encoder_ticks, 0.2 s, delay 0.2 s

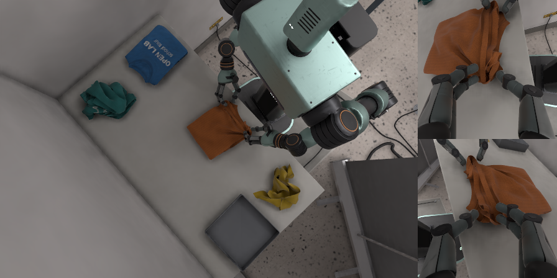R joints -58 0 126 63 -55 -30, 194 -72 33, 39 73 -56, 91 -21 35, 30, tips 0 -24 146, 12 23 147, -12 23 146. L joints -61 3 134 48 -54 -22, 191 97 35, 37 -60 -71, -92 -10 -39, 30, tips 0 24 146, 12 -24 147, -12 -23 147. Torso joints 755. Base. Camera 438 133 1322, -6 -9 -99, -84 54 0
1390,2048,3485,2763,1420,1707,30,0,-24,146,12,23,147,-12,23,146,1358,2081,3568,2592,1431,1796,30,0,24,146,12,-24,147,-12,-23,147,755,0,0,2048

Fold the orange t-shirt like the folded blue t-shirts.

1391,2078,3526,2755,1417,1763,31,0,-25,145,12,23,146,-12,24,147,1360,2123,3605,2587,1426,1857,30,0,24,145,12,-23,146,-12,-23,147,755,0,0,2048
